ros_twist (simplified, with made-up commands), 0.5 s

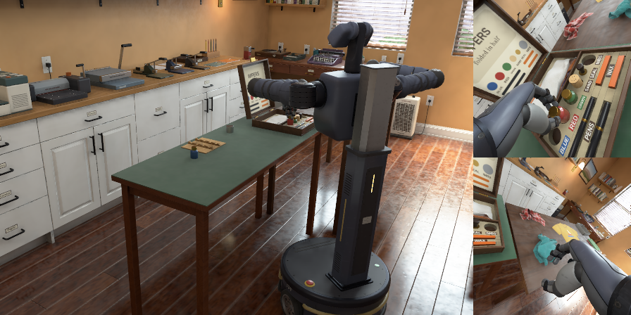R 520 -399 983, 17 -3 -98, 97 -16 18, 39, tips 15 20 124, 24 74 126, 7 74 125, -10 40 66, -21 39 59. L 585 -38 860, 2 0 -100, -100 0 -2, 17, tips 15 -31 124, 24 -63 125, 6 -63 125, -10 -43 56, -22 -42 51. Base. Camera -1413 1160 1510, 85 -37 -37, -39 -92 3

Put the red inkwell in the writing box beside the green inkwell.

right_twist: {linear: {x: 0.000, y: 0.000, z: 0.000}, angular: {x: 0.00, y: 0.00, z: 0.00}}
right_gripper: {position: 0.039}
right_thumb: {thumb_x: 0.000, thumb_y: 0.000, thumb_z: 0.000}
right_index: {index_x: 0.000, index_y: 0.000, index_z: 0.000}
right_middle: {middle_x: 0.000, middle_y: 0.000, middle_z: 0.000}
right_ring: {ring_x: 0.000, ring_y: 0.000, ring_z: 0.000}
right_little: {little_x: 0.000, little_y: 0.000, little_z: 0.000}
left_twist: {linear: {x: 0.001, y: 0.001, z: -0.019}, angular: {x: 0.00, y: 0.00, z: 0.00}}
left_gripper: {position: 0.003}
left_thumb: {thumb_x: 0.000, thumb_y: 0.000, thumb_z: 0.000}
left_index: {index_x: -0.001, index_y: 0.002, index_z: 0.000}
left_middle: {middle_x: 0.000, middle_y: -0.002, middle_z: 0.002}
left_ring: {ring_x: 0.000, ring_y: 0.000, ring_z: 0.000}
left_little: {little_x: 0.000, little_y: 0.000, little_z: 0.000}
cmd_vel: {linear: {x: 0.000, y: 0.000}, angular: {z: 0.000}}
